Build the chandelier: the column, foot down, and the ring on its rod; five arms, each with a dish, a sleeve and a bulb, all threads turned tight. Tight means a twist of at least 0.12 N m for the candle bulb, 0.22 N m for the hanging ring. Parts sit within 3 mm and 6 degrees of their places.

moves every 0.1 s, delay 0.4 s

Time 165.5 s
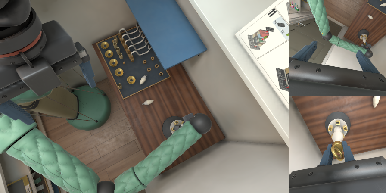C576 R562722261500600500459500591043e459679188 L462570264498596471577520561110e459554400

hold
hold
hold
hold
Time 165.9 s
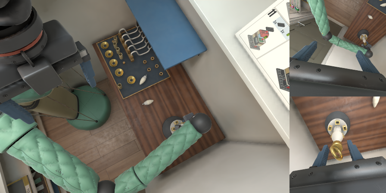C576 R562723261500600500459500591052e459679188 L463570264498596471577520561110e458554400

R499487501500499500500
R498474501500497500500
R495460501500492500500
R491455504500487500500e508482500
R483462516500483500500
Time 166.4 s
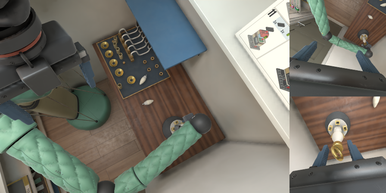C576 R562722261500600500459500591052e459679188 L462570264498596471577520561110e459554400

R474475530500480500500
R467491541500478500500
R464504546500477499497
R463512547500476500500
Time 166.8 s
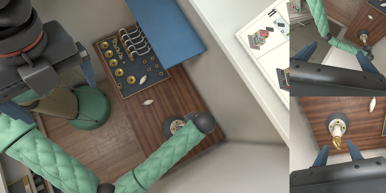C576 R560706262500600500446500584052e461672186 L463570264498596471577520561110e458554400

R463516547500475500497
R463518546500475500500
R463519545500475500500e507512517
R462521546500475500500e508512519
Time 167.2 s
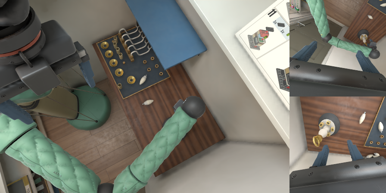C576 R546704280501600500420501560049e462675189 L462570264498596471577520561110e458555400

R464521546500475500497
R463522548500474500500
R465521547500474500500
R465522547500473500500
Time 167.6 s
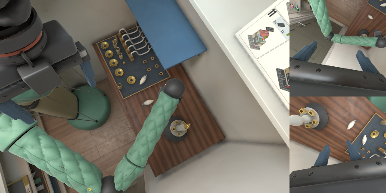C576 R528714303502600500402502521047e465679196 L462570264498596471577520561110e459554400

R465522546500473500497
R465522546500473499500
R466521547500473499500
R467521548500474500500
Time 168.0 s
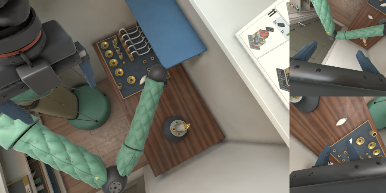C576 R515723321502600500401502486044e469686207 L462570264498596471577520561110e459554400

R467521549500474500497
R468520549500474499500
R468519551500473499500
R470518550500474499500e511505545
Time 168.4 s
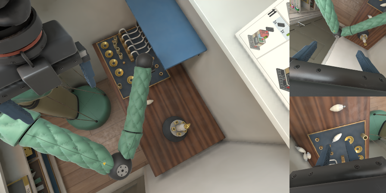C576 R500733341502600501416502446041e474692222 L462570264498596471577520561110e459554399

R471518551499474500496
R472518553499474500500
R473516553500475499500
R474515555500475499500
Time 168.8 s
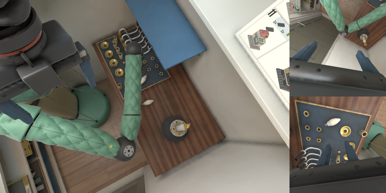C576 R485744366503600501448502415038e478696241 L463570264498596471577520561110e459554399

R478513556500475499500
R481511558500475499500
R484510558500477500500
R488509560500477500500
